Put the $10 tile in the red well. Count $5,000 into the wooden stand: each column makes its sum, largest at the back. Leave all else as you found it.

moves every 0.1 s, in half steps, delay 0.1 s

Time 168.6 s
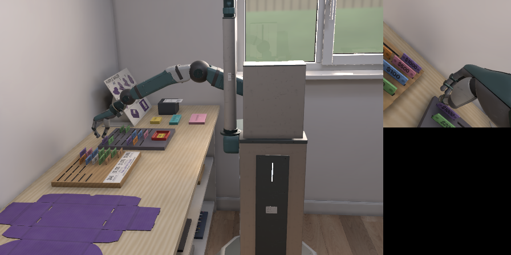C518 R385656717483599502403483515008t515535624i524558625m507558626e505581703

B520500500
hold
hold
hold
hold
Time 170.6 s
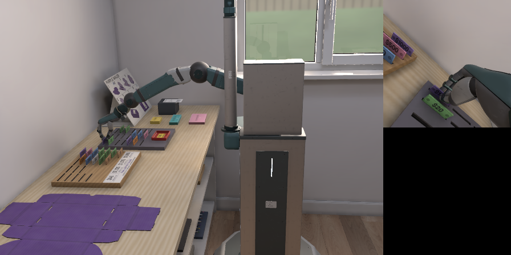C518 R386663727483599503403483515000t515538625i524554626m507554626e505584712

R500492500t501508497
R500480500t501509498i499497499m500495498
R500460502t501508498
R497440505501498496500
R489442522503498492500
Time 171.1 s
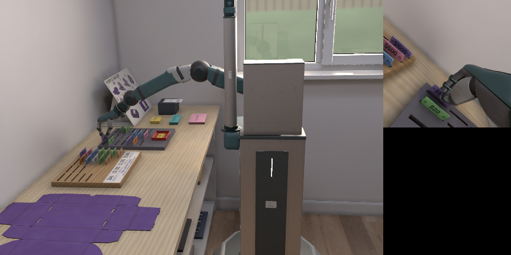C518 R386659727483599503403483515000t515540625i523554626m507553626e506582712

R478468545507498491500
R472490562510498497500
R473498568511500505500
R481498553509500509500
R491500525
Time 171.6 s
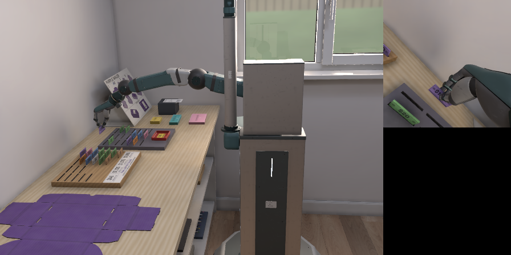C518 R381650740487599509402486512000t515540625i523554626m507553626e503594717

hold
hold
hold
hold
B498500500
B490500500
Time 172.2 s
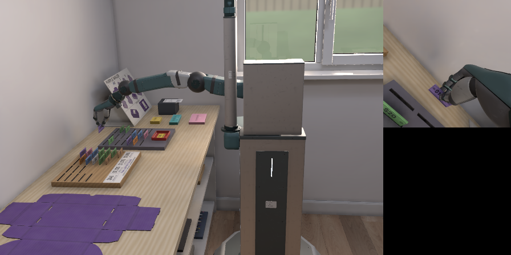C518 R380651743484598511402483512000t515540625i523554626m507553626e503597718

Rt500507497 B478500500
R499498496 B467500500
B457500500
B449500500
B442500500
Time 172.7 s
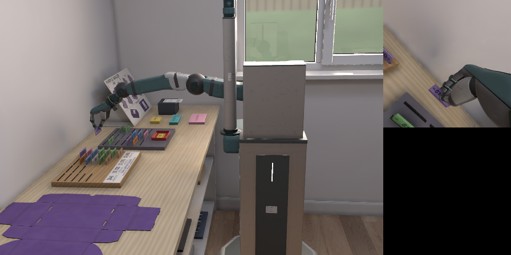C518 R378650729484598511402483512000t515539624i523554626m507553626e501597705

B438500500
B435500500
B435500500
B437500500
B441500500
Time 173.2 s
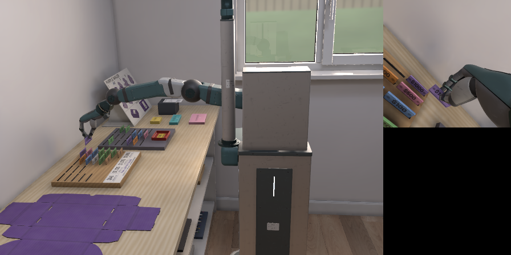C518 R373650696484598511402483512000t515539624i523554626m507553626e496597671

B446500500
B454500500
B463500500
B474500500
B484500500
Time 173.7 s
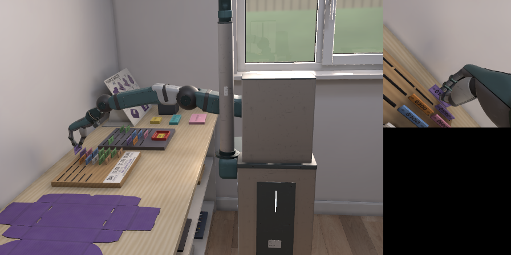C518 R369650668484598511402483512000t515539624i523554626m507553626e492597644

hold
Rt499507498m499496498
hold
hold
hold
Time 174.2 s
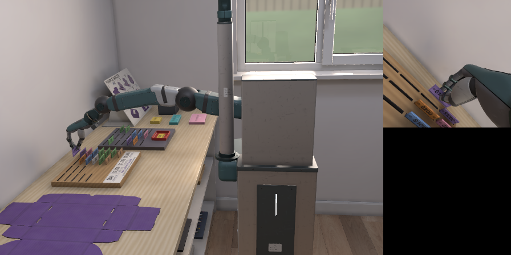C518 R369650665484598511402483512000t514539624i523554626m506553626e492597640

hold
R506516499506494501500
R510532499512488502500
R504532499510492501500
R494526499
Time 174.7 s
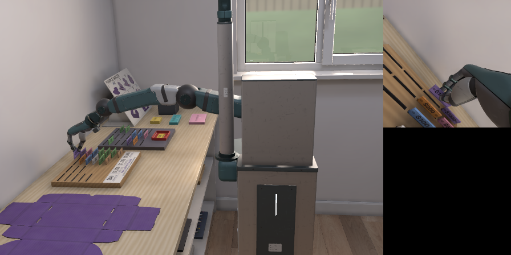C518 R370654664483597515402482507000t514539624i523554626m506553626e493594640

R488520500500500500500
R488516500500500502500
R494512497
R497510496
R500510498
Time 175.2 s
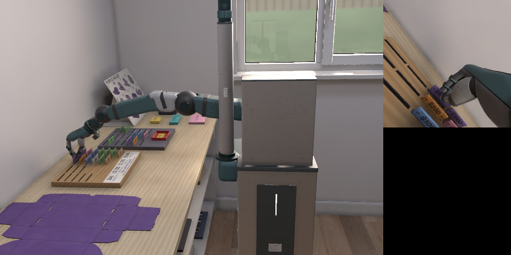C518 R367659664482597516402481505000t514539624i523554626m506553626e491601640

R500512500
R500508500
hold
hold
Rt500504499i500498499m500498499
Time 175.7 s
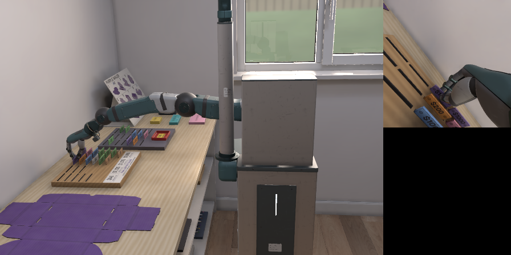C518 R367661664482597516402481505000t514539624i523554626m506553626e491602640

Rt501500500i500499500m500499500
Rt500498500i500502500m500502500
Rt500496500i500505500m500504500
Rt500496500i500505500m500505500
Rt500498500m500505500
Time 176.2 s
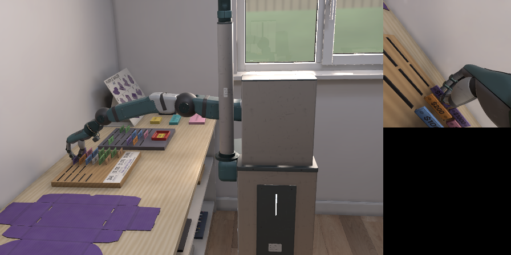C518 R367662664482597516402481505005t514536625i523557625m506555626e491603640

Rt501499500
Rt501500500
R502492500
R502480500
R509472491496502499500
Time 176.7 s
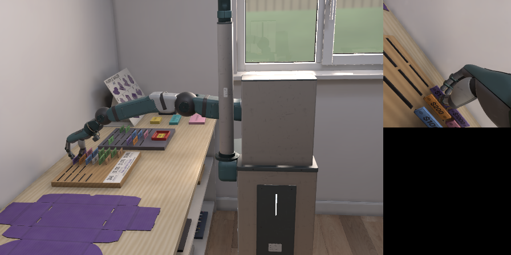C518 R367661664482597516402481505010t514534625i524559626m506559626e491602639

R524472472492504499500
R540478456490506499500
R551488446488506500500
R555498444486506500500
R555500444486506500500
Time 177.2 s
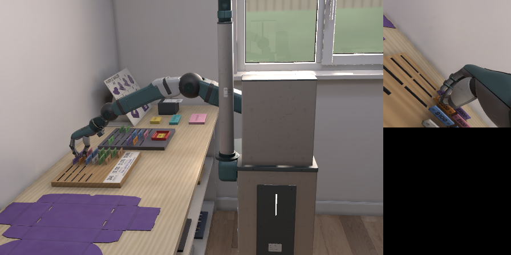C518 R377656654482598508402482511010t515534625i524559626m506559626e496583636

R542500456490504499500
R519500479
hold
hold
hold
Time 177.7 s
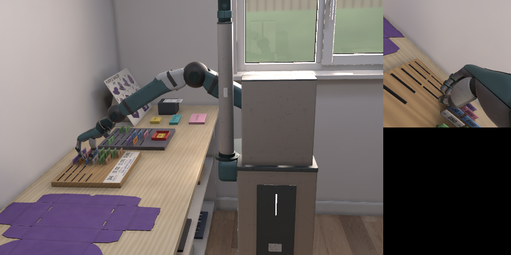C518 R383656647482598503403482514010t515534625i524559626m506559626e501572633

hold
hold
R500500498
hold
hold
R500500500
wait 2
B504500500
B512500500
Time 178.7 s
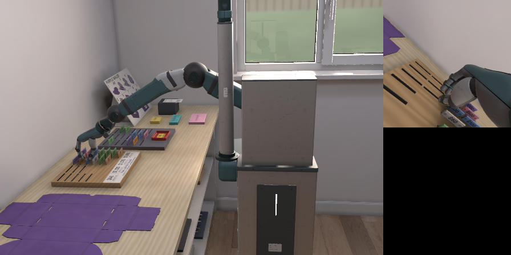C518 R383656646483598503403482514010t515534625i524559626m506559626e500572633

B521500500
B529500500
B536500500
B543500500
B550500500
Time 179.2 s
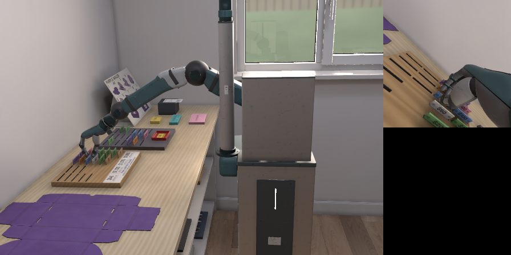C518 R385656656483598503403482514010t515534625i524559626m506559626e502572645

B555500500
B560500500
B564500500
B567500500
R500500500 B569500500
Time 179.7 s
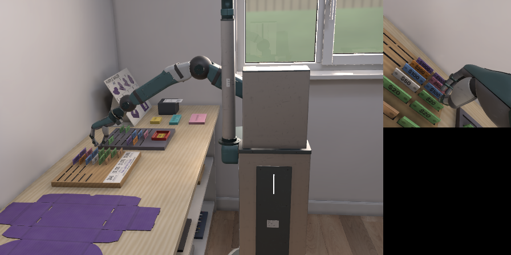C518 R389656686483598503403482514010t515534625i524559626m506559626e506572676

B570500500
B569500500
B567500500
B565500500
B562500500
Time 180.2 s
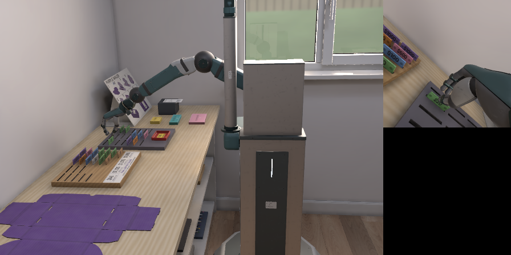C518 R394656727483598503403482514010t515534625i524559626m506559626e512572713

B558500500
B553500500
B547500500
B540500499
B532500500
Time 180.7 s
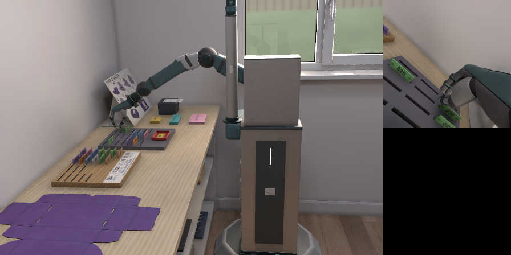C518 R399656758483598503403482514010t515534625i524559626m506559626e516572744

B524500500
B516500500
B508500500
hold
hold
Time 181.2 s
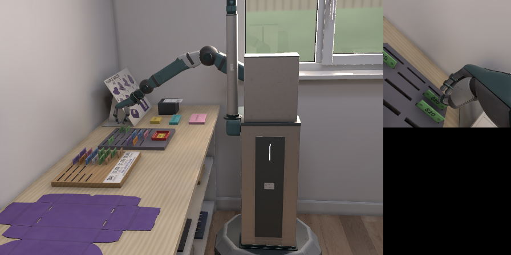C518 R400656770483598503403482514010t515534625i524559626m506559626e517572756

hold
hold
R500516502
R500532502
R500534502
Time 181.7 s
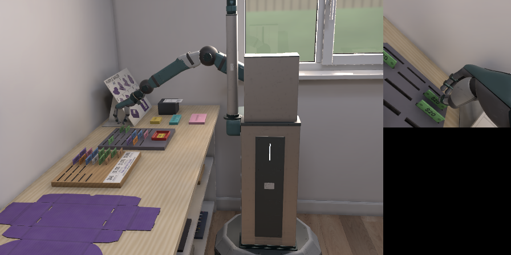C518 R400657769483598503403482514010t515534625i524559626m506559626e517573756

R502526500
R502514500
hold
hold
Rt501506500i500494500m500494500
hold
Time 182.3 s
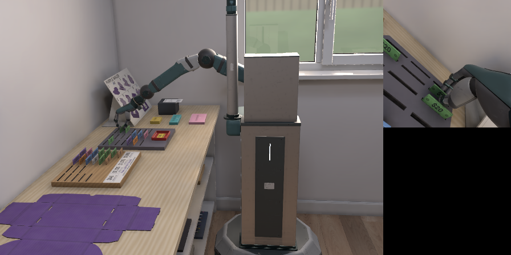C518 R400663770483598503403482514010t515534625i524559626m506559626e516576756

Rt500506499i500493499m500494499
Rt500502499i500498499m500498499
R500492500t500506498i499497499m500497498
R500480500t501508497
R501458506502500498500i499497499
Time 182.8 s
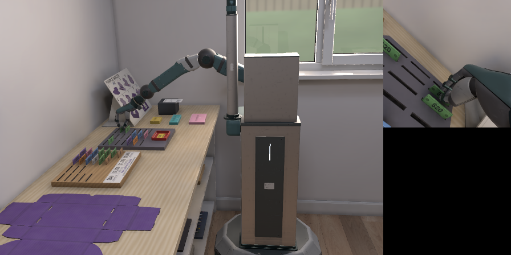C518 R400662770483598503403482514000t515539624i524554626m506554625e516575756

R499434518503498492500t501507498
R498440545507498489500i499496498
R496470575510498488500
R496494571509498491500
R499500536
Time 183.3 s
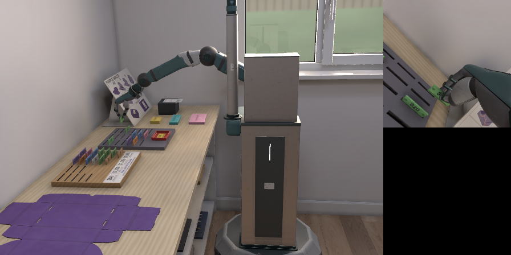C518 R400650777488599507402488513000t515540624i523553625m506554625e517574759

hold
R502498502500500500500
hold
hold
hold
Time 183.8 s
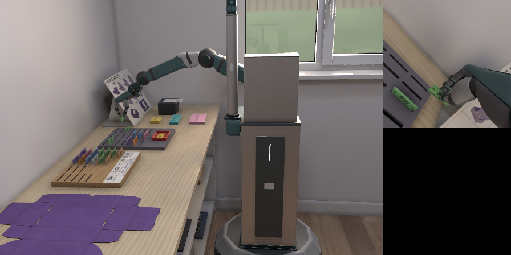C518 R400650784492599509401491512000t515540624i523554625m506554625e516576761

hold
B496500500
B489500500
B481500500
B474500500
R500500500 B467500500
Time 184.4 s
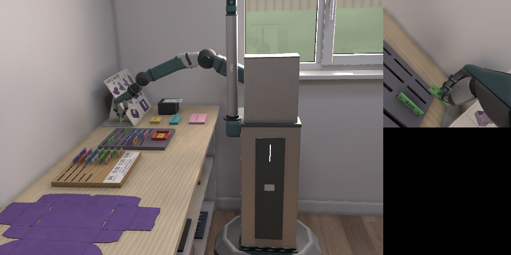C518 R399650780492599509401491512000t515540624i523554625m506554625e516576757

B460500500
B453500500
B448500500
B443500500
B439500500
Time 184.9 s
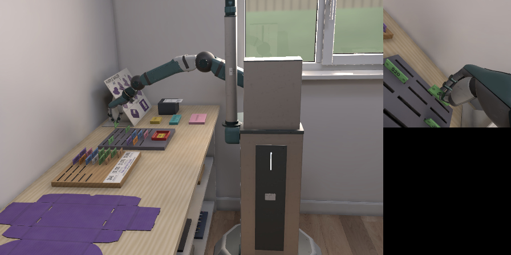C518 R396650754492599509401491512000t515540624i523554625m506554625e512576734

B435500500
B432500500
B430500500
Ri500497500 B430500500
B429500500
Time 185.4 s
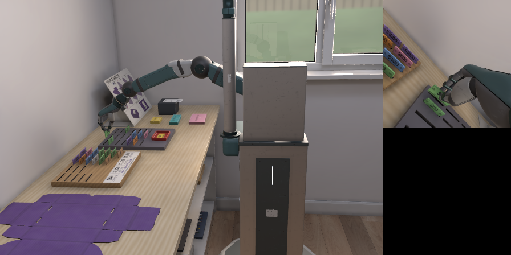C518 R391651717492599509401491512000t515540624i523554625m506554625e507576698

B430500500
B432500499
B434500499
B438500500
B441500500
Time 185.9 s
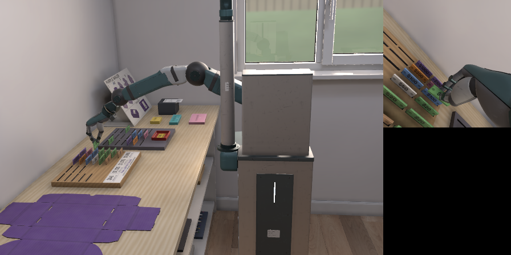C518 R386651680492599509401491512000t515540624i524554626m506554625e502576661

B446500500
B451500500
B458500500
B464500500
B471500500
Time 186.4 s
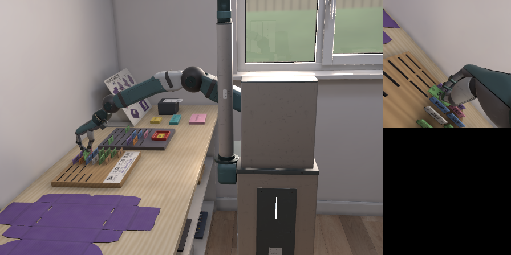C518 R382650655492599510401491512000t515540624i524554626m506554625e498576632

B478500500
B486500500
hold
hold
hold
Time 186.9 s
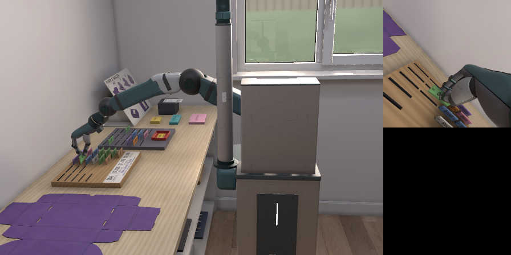C518 R381650645492599510401491512000t515540624i524554626m506554625e497576622

hold
hold
hold
R501516494499502504500
R502532488497502507500
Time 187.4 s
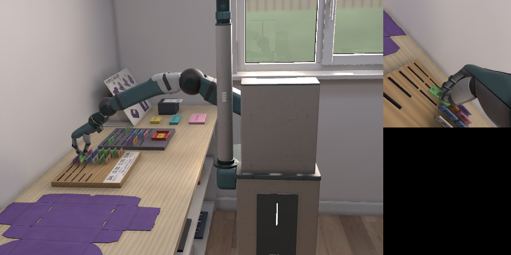C518 R381651645491599509401490512000t515540624i524554626m506554625e497576622

R499534490i499496498
R493528497500500502500
R492522499
R490514499
R493510497
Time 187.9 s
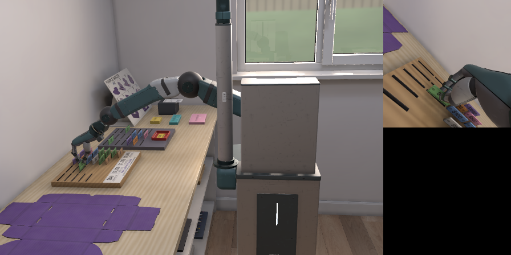C518 R379659644489599509402488513000t515539624i524553625m506554625e495579622

R499512496
R501510496
R502510498
R502508500
hold
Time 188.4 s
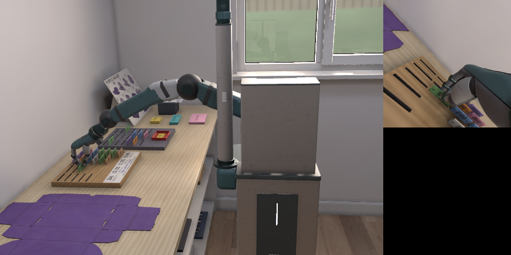C518 R379662643488599508402487513000t515540624i524553626m506554625e494581622

hold
hold
Rt501503499i500498499m500499500
Rt501500500i500499500m500499500
Rt500498500i500502500m500502500
Rt500496500i500504500m500504500
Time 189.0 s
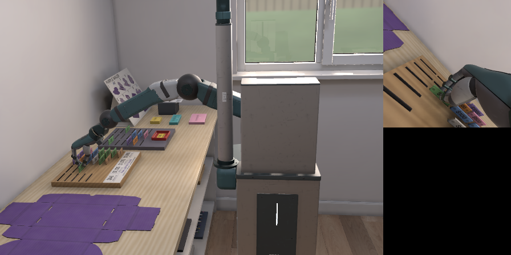C518 R379662643488599508402487513000t515539624i524554626m506554626e494581622

Ri500504500m500504500
Ri500504500m500503500
hold
hold
R500492500
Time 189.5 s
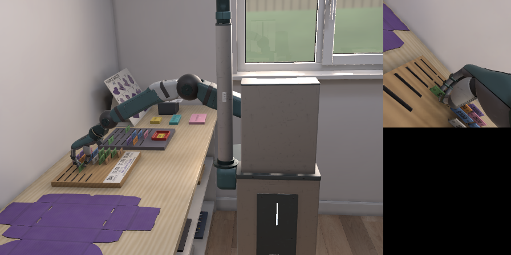C518 R379662643489599508402488513009t515535624i524559625m506559625e494581622

R500478500
R515470490498500502500
R540472472497502505500
R565478459497500505500
R576488453494500503500
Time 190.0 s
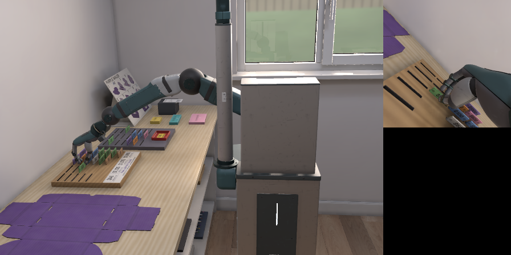C518 R383657640487599507402486514009t515535624i524559625m506559625e498573620

R580498450494502503500
R582502448495500505500
R563500459494500503500
R529500480
hold
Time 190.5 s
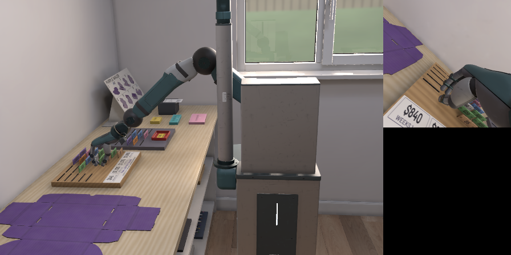C518 R403655628482598503403482515009t515535624i524559625m506559625e510556615

hold
hold
B502500500
B508500500
B516500500
